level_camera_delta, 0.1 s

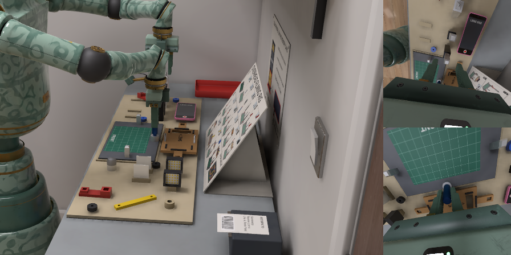R -91 657 1573, 0 100 1, 4 -1 100, 18. L -81 544 1774, 0 100 0, 100 0 -4, 44. Base. Camera 741, 2 39 92, 100 -4 0

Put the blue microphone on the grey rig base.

R500501500500500500483 L500500500 B500500500
